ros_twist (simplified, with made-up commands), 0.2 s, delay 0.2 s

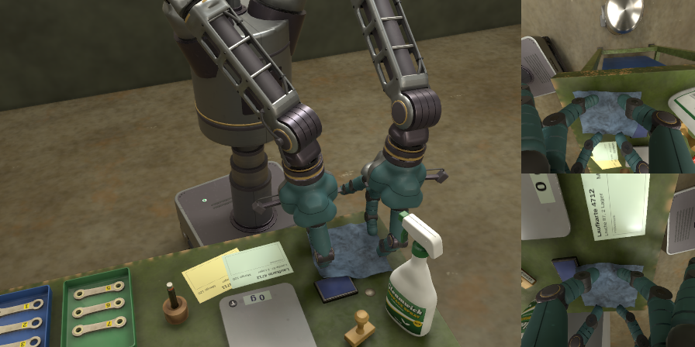R 811 -178 38, 5 13 -99, -96 28 -1, 38, tips 0 -34 231, 37 164 207, 0 32 235, -37 164 207. L 849 -35 37, -2 -14 -99, 96 -27 1, 41, tips 0 36 232, 37 -162 209, 0 -33 234, -37 -162 209. Camera 1539 -636 966, -71 31 -63, 44 89 -5

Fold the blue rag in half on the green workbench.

right_twist: {linear: {x: -0.004, y: -0.006, z: -0.017}, angular: {x: 0.00, y: 0.00, z: 0.00}}
right_gripper: {position: 0.038}
right_thumb: {thumb_x: 0.000, thumb_y: 0.000, thumb_z: 0.000}
right_index: {index_x: 0.000, index_y: 0.000, index_z: 0.000}
right_middle: {middle_x: 0.000, middle_y: 0.000, middle_z: 0.000}
right_ring: {ring_x: 0.000, ring_y: 0.000, ring_z: 0.000}
left_twist: {linear: {x: -0.002, y: -0.003, z: -0.015}, angular: {x: 0.00, y: 0.00, z: 0.00}}
left_gripper: {position: 0.041}
left_thumb: {thumb_x: 0.000, thumb_y: 0.000, thumb_z: 0.000}
left_index: {index_x: 0.000, index_y: 0.000, index_z: 0.000}
left_middle: {middle_x: 0.000, middle_y: 0.000, middle_z: 0.000}
left_ring: {ring_x: 0.000, ring_y: 0.000, ring_z: 0.000}
